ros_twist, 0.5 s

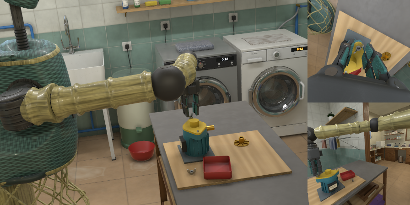R 662 215 188, 0 0 -100, 95 30 0, 32. Camera 630 -1586 934, -7 93 -36, 100 4 -9

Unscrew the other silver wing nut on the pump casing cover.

twist: {linear: {x: -0.001, y: 0.000, z: -0.017}, angular: {x: 0.00, y: 0.00, z: -0.35}}
gripper: {position: 0.032}
